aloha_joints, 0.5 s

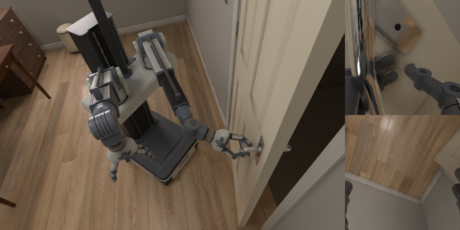R joints 30 116 157 0 -115 -102, 502 -428 1066, 1 0 -100, 31 95 0, 126, tips 0 -75 146, 12 74 147, -12 74 147. L joints -33 85 189 -70 -50 123, 781 -94 933, 91 27 -31, -3 -71 -70, 9, tips 0 11 145, 12 -17 148, -12 -13 147. Torso joints 548. Camera 894 -535 1730, -48 42 -77, 78 60 -15
[-0.575, 1.491, 0.189, -1.224, -0.874, 2.147, 0.07, 0.000, 0.011, 0.145, 0.012, -0.017, 0.148, -0.012, -0.013, 0.147, 0.518, 2.023, 0.157, 0.000, -2.015, -1.776, 1.00, 0.000, -0.075, 0.146, 0.012, 0.074, 0.147, -0.012, 0.074, 0.147, 0.548]

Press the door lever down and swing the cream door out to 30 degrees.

[-0.580, 1.540, 0.187, -1.134, -1.011, 1.780, 0.00, 0.000, 0.011, 0.145, 0.012, 0.001, 0.143, -0.012, -0.011, 0.147, 0.517, 2.023, 0.158, 0.000, -2.015, -1.776, 1.00, 0.000, -0.075, 0.146, 0.012, 0.074, 0.147, -0.012, 0.074, 0.147, 0.548]
